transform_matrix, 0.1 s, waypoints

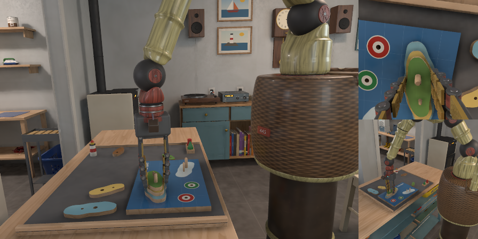R 608 39 66, 0 -1 -100, 98 -20 0, 43. Base. Camera 789 678 368, -37 -91 -21, -92 38 -3
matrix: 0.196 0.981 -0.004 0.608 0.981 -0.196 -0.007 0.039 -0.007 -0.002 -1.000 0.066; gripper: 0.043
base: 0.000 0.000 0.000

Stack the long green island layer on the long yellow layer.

matrix: 0.195 0.981 -0.004 0.608 0.981 -0.195 -0.007 0.039 -0.007 -0.003 -1.000 0.065; gripper: 0.053
